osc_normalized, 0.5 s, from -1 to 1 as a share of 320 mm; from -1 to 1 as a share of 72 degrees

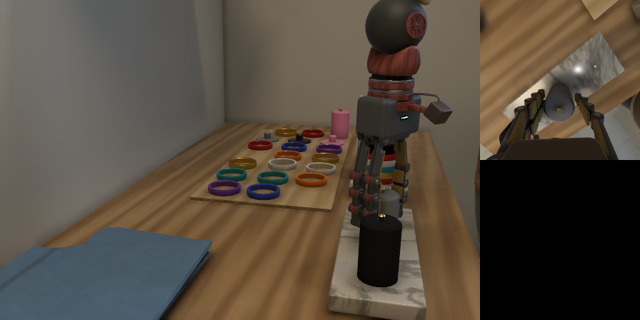R 421 285 84, 0 1 -100, -66 -75 -1, 67. Base. Camera 505 1030 372, 17 -95 -27, -98 -18 -1

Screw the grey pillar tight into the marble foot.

[0.001, 0.000, 0.001, -0.001, 0.001, 0.003, 0.29, 0.000, 0.000, 0.000]
